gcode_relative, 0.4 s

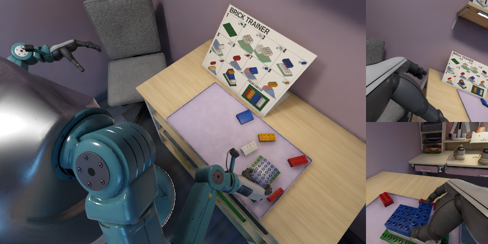R 231 -538 77, 64 -29 -71, -42 -91 -1, 38, tips 14 10 124, 17 82 125, 6 45 63. L 386 232 220, 5 -91 -41, -100 -2 -8, 96, tips 15 12 123, 21 -106 124, 4 -106 125. Base. Camera 22 -382 748, 41 24 -88, 41 -91 -5

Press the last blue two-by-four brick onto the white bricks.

T1 G91 G1 X2.1 Y-0.2 Z-10.1 A-0.2 B0.4 C-0.1 S23.5
T1 M100 (thumb) 1.3 -0.7 0.0
T1 M100 (index) -0.3 1.1 0.1
